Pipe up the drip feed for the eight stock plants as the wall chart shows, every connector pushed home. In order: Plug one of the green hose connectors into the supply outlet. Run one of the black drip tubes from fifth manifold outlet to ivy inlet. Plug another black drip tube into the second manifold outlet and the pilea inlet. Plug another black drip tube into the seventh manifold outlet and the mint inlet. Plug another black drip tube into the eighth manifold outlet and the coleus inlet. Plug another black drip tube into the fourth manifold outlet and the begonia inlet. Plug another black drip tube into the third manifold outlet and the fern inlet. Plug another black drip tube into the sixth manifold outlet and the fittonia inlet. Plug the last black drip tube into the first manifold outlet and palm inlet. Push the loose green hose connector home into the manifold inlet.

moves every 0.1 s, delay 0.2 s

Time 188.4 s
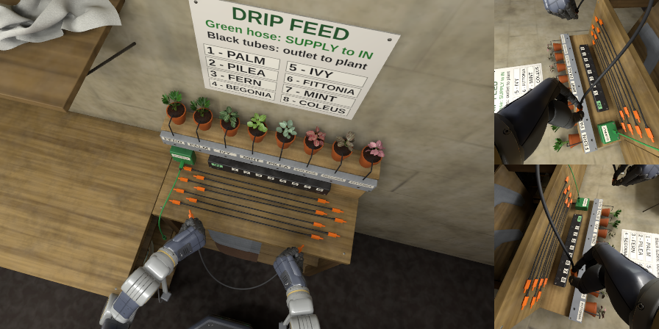C568 R537758286547558566421495561002t515534624i516556626m506545563r490543555l478542551e547786191 L462743306492558581401506487001t515464624i516442625m507455563r490457556l478458551e404777245

R498498520500483498500 L507497518501518501500
R497498520500483498500 L506497518501519502500
R497500521500485499500 L507499519500517502500
R497503522500487499500 L508501520500514501500
R496510525500491499500 L510504522501510501500t503487496i502512496
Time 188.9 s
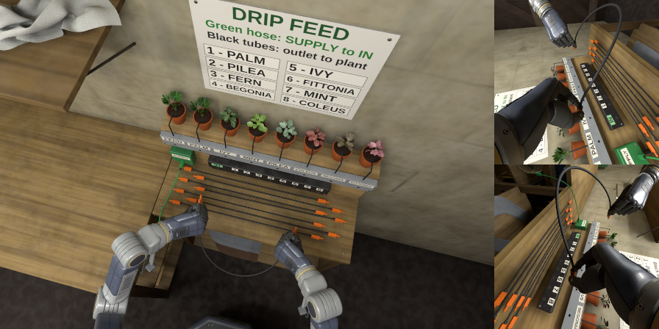C568 R535757298526557578405499532001t516535624i517557626m506545563r490543555l478542551e557779199 L467741316519557580403502522001t515464624i516442625m507455563r490457556l478458551e400771251

R495516528500495500500 L510507524501505500500t502492498i501507498
R494520529 L511509525t502493498i501506498
R495522530 L511511526500500500500l501500501
R495522530 L511511525t501491497i501508497
R495521529 L510510525t502489497i502510497
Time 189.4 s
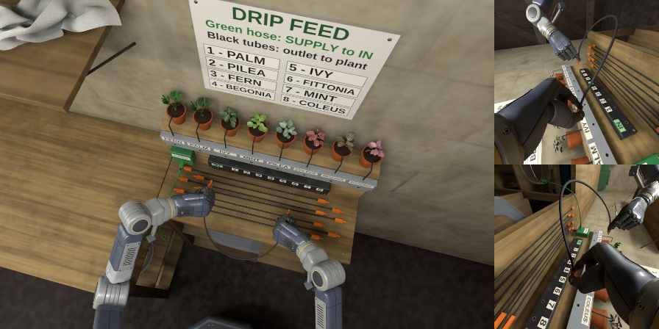C568 R532765315514557581402500518001t516535624i517557626m506545563r490543555l478542551e559774208 L473745331531557576407501537002t516465624i516441626m507455563r490457556l478458551e403764258

R496519526 L509509522t502488496i502512496
R496517523 L509507519t502486495i502513495
R497514519 L507506516i502514495
R498512516 L506505513t501491497i501509497l500500499
R498507509 L504503508t501493498i501507498
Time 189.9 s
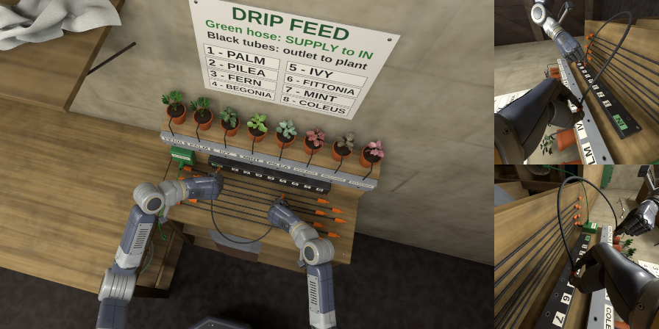C568 R529776329514558580402500518001t516535624i517557626m506545563r490543555l478542551e557771215 L478750343531558576407501537001t516464624i516441625m507455563r490457556l478458551e407761262

R498502502
R500499499 Ll500500501
hold
hold
L500500499
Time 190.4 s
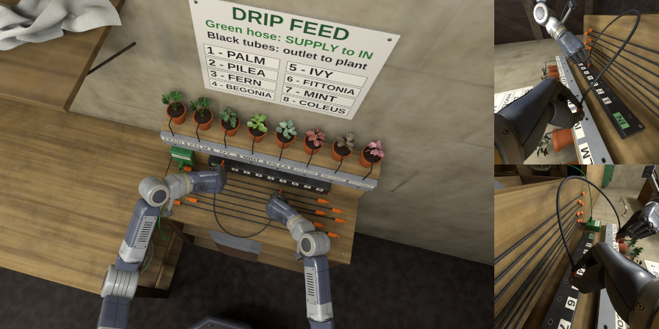C568 R529779334515557581402500518001t516535624i517557626m506545563r490543555l478542551e555770218 L480752347531557576407501537002t516465624i516441626m507455563r490457556l478458551e409760264

hold
hold
hold
hold
hold
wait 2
